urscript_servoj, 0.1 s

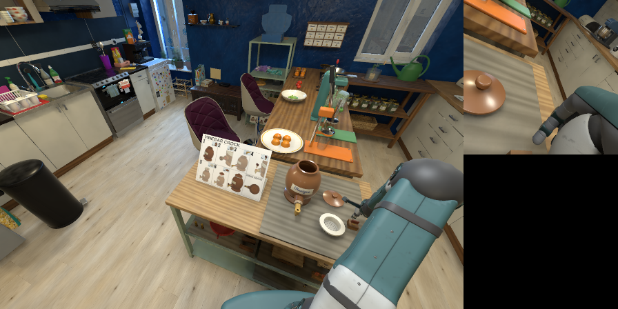R joints 46 44 108 -11 10, 479 -406 965, 10 4 -99, 59 -81 2, 7, tips 15 30 123, 16 62 124, 6 43 73. Torso joints 764. Base. Camera 25 172 1724, 76 0 -65, 0 -100 0
servoj([0.8048, 0.7713, 1.8869, -0.1924, 0.1692])
rq_move(235)
set_thumb([0.015, 0.030, 0.123])
set_index([0.016, 0.062, 0.124])
set_middle([0.006, 0.043, 0.073])
set_torso([0.764])
set_base([0.000, 0.000, 0.0000])

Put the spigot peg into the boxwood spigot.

servoj([0.8397, 0.8057, 1.8083, -0.1235, 0.1687])
rq_move(250)
set_thumb([0.015, 0.027, 0.124])
set_index([0.016, 0.066, 0.125])
set_middle([0.006, 0.043, 0.071])
